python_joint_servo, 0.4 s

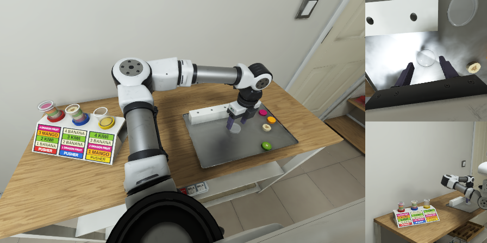R joints -8 106 92 108 76 83 72, 567 -344 40, 1 0 -100, 16 -99 0, 64. Torso joints 568. Base. Head -15 49. Camera 245 -21 507, 63 -17 -75, -26 -97 0
arm.servo_j([-0.144, 1.853, 1.604, 1.892, 1.320, 1.455, 1.252])
arm.gripper.move(0.064)
torso.move(0.568)
base.move(0.000, 0.000, 0.000)
head.move(-0.265, 0.853)

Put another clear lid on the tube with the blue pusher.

arm.servo_j([-0.143, 1.840, 1.622, 1.899, 1.339, 1.441, 1.248])
arm.gripper.move(0.059)
